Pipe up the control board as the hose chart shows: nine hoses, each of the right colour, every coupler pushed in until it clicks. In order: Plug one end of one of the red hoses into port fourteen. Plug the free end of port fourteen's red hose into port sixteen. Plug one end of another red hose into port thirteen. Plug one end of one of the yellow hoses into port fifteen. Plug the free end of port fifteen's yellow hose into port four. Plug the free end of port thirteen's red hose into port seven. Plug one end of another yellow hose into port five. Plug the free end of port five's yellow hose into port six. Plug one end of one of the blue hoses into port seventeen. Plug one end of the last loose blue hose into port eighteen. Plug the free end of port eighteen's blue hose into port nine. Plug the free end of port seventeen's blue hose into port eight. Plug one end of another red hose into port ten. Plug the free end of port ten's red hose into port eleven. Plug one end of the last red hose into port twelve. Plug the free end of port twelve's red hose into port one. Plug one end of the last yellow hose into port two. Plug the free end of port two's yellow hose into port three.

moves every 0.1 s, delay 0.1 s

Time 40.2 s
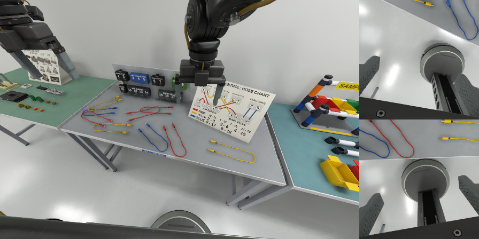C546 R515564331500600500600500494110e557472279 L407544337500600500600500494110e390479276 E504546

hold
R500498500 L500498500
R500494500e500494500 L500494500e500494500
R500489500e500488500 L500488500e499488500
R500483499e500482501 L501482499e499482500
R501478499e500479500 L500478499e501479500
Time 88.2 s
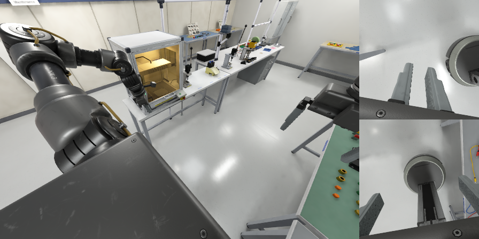C546 R581564292500600500567500425110e574472224 L456621385524597506524500403019e394527344 E548546

B499500488
B500500479
L503500500500501500500 B500500471
R505502501 B500500462
L503500501 B500500453
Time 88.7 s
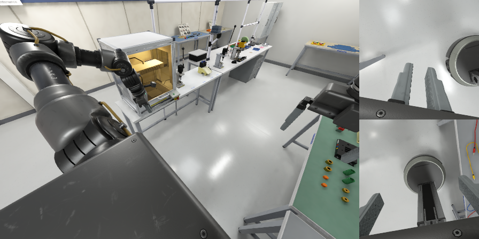C546 R581563292500600500567500425110e576472226 L457621385525597506523500403019e394527344 E548546

L501499500 B500500446
R500499497 B500500441
L500499498 B500500436
B500499430
L502500500 B500499426
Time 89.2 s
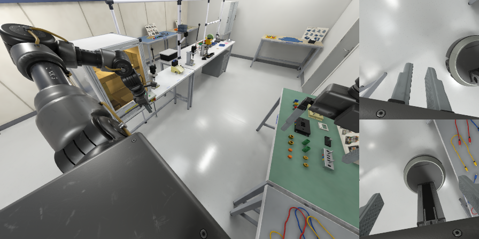C546 R582564292500600500567500425110e576472227 L457621385525597506523500403019e393527343 E548546

B500499422
B500499420
R500499498 B500499419
B500499420
B500499420
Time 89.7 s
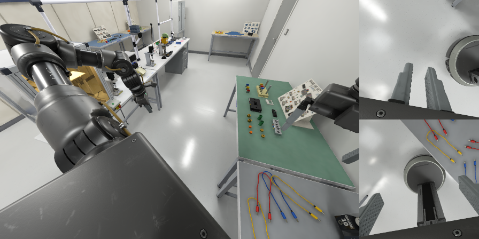C546 R581564291500600500567500425110e575472227 L457621385524597505523500403019e392528343 E548546

B500499420
B500499424
B500499428
B500499432
B500499436
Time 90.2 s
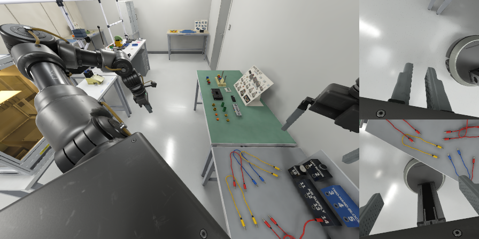C546 R581564291500600500567500425110e575472227 L457621385524597505523500403019e393528343 E548546

B500499442
B499499449
L499500500 B499499457
B500499464
R498500500 B500499472
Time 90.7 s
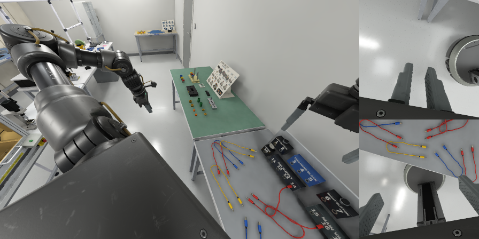C546 R581564291500600500567500425110e575472226 L457621385524597505523500403019e394528344 E548546

R499500501 L499500500 B500499480
B500499489
L498500499
hold
hold
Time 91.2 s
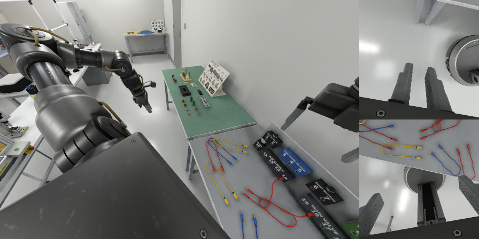C546 R581564292500600500567500425110e575472225 L456621385524597505523500403019e396527345 E548546

hold
hold
R501500500
hold
hold
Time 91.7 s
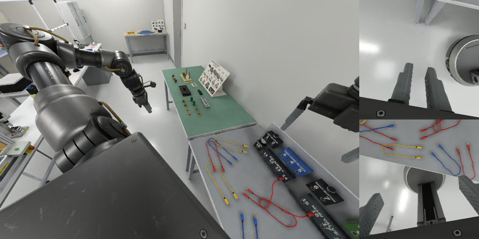C546 R581564292500600500567500425110e575472225 L456621385524597506523500403019e396527345 E548546

hold
B500500500 E494500
E475500
E446500
E413500
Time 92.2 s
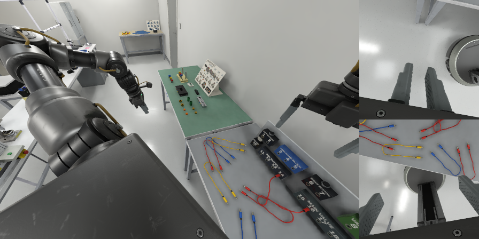C546 R578563296500600500571500429110e576472229 L448621382524597507528500404019e390527339 E545546

E384500
E363500
E352500
E354500
E368500
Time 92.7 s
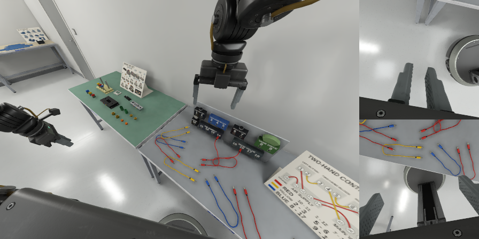C546 R520563330500600500599500488110e560472276 L365621317515597520581500442019e346527247 E507546

E391500
E423500
hold
hold
hold
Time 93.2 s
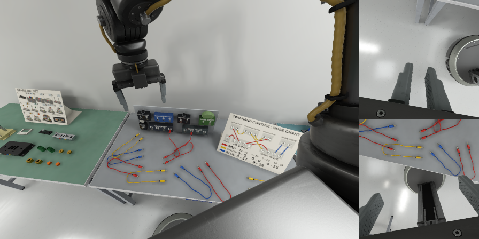C546 R472563327500600500593500536110e532472298 L340621244504597525599500486019e355527173 E479546

hold
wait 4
R499501500500501500500
R497503500499504501500
R495506501498507502500
R492509502497510503500
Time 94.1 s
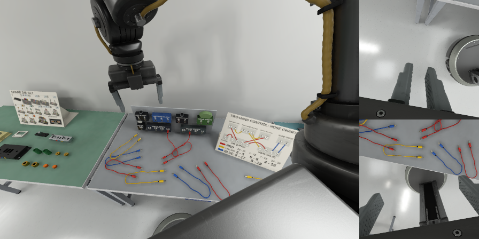C546 R470564327499600499594501533110e531473299 L340621242503597525599500488019e356527172 E479546

R490512502497513503500
R487515501496517504500
R485517501494521505500
R483519502492524505500
R482522503491527504500e500526535
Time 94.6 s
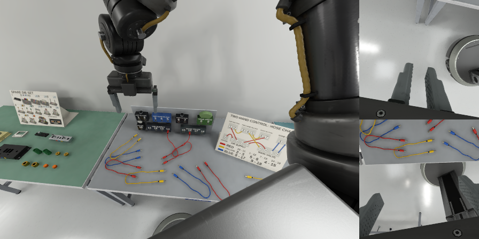C546 R463572328491599492600509504110e531478309 L340621242503597525599500488019e356527172 E479546

R481524503490530504500e501530537
R481526503488533504500e502534536
R481527504486536503500e503537535
R482528504485539502500e504541536
R483529506483542501500e506545536
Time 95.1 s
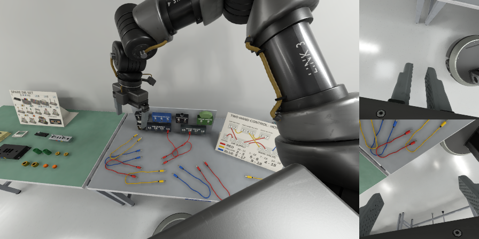C546 R453585329478596480584508446110e530494327 L340621242503597525599500488019e356527171 E479546

R484532507481544500500e507550534
R486535510479545498500e508553531
R490537511478547496500e509555528
R493538512476548494500e511557525
R497541512475549493500e513559521
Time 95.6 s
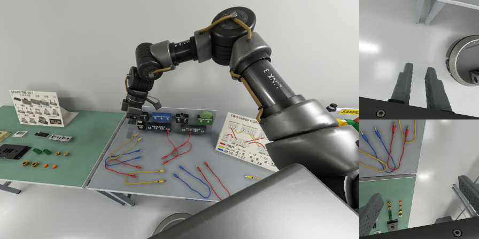C546 R446602334462588472518477404110e534520343 L340621242503597525599500488019e356527171 E479546

R501544513475549491500e515560517
R505546513474548490500e517559513
R509547513474548489500e518559508
R513550513474547487500e517558504
R517551511474546487500e519555501
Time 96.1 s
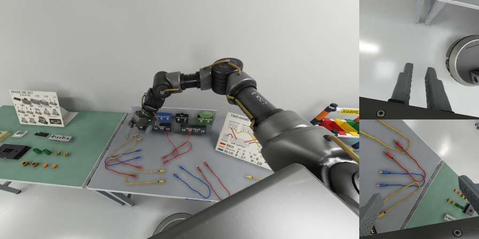C546 R448626340451582470438444445110e541550352 L340621242503597525599500488019e356527171 E479546

R520551508475544487500e520551498
R524552506476543486500e521550495
R525549504478540486500e520545492
R528547502480537486500e518541491
R528545500481534486500e518537489
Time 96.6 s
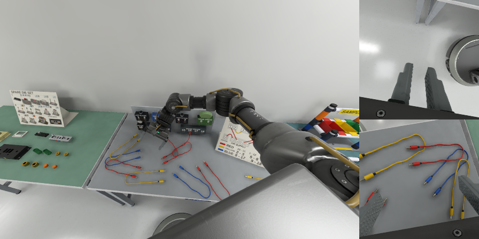C546 R459652344450582473414457529110e551577350 L340621242503597525599500488019e356527171 E479546

R528541499483531487500e517532489
R527538498485527488500e516528489
R524532497488524490500
R522527496490520491500
R519522496492516492500
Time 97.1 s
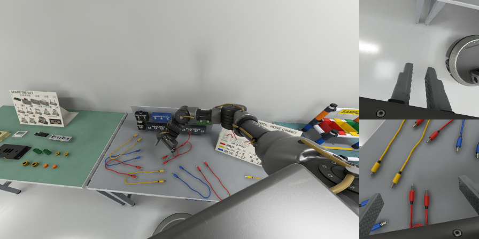C546 R473671343455585474436489576110e560593345 L340621242503597525599500488019e356527171 E479546

R514517496494512494500
R509511497496508496500
R505505499498504498500
hold
hold
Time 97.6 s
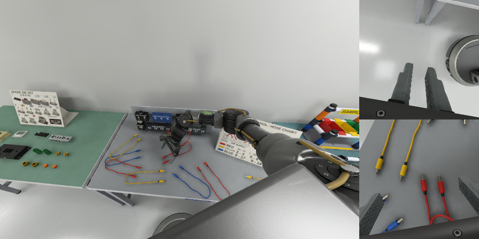C546 R478678342457587474448500586110e563598342 L340621242503597525599500488019e356527171 E479546

hold
R501512501500500500460
R502524502500500500460
R501531500500500500460
R499528499500500500460
R498518498500500500460
